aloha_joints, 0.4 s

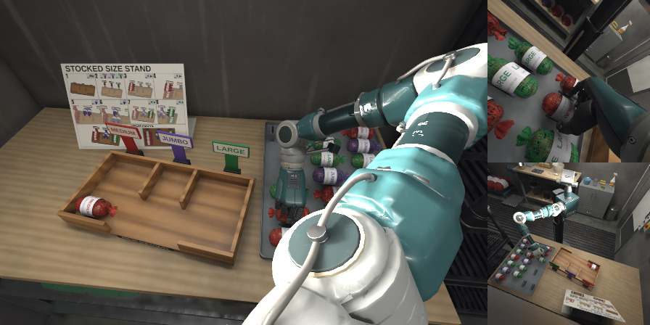R joints 52 102 -95 103 121 -72 -136, 186 -439 872, -1 -1 -100, -52 86 0, 41, tips 15 9 125, 15 85 125, 6 44 74, -10 40 66, -22 39 59. Torso joints 753. Base. Head -55 48. Camera 96 -71 1472, 38 -54 -75, -82 -57 0
[0.916, 1.786, -1.653, 1.806, 2.108, -1.255, -2.381, 0.42, 0.015, 0.009, 0.125, 0.015, 0.085, 0.125, 0.006, 0.044, 0.074, -0.010, 0.040, 0.066, -0.022, 0.039, 0.059, 0.753, 0.000, 0.000, 0.000, -0.960, 0.838]

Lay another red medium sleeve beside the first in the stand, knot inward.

[0.906, 1.765, -1.668, 1.788, 2.108, -1.232, -2.396, 0.20, 0.015, 0.018, 0.124, 0.016, 0.074, 0.125, 0.006, 0.044, 0.073, -0.010, 0.040, 0.066, -0.021, 0.039, 0.059, 0.753, 0.000, 0.000, 0.000, -0.958, 0.837]
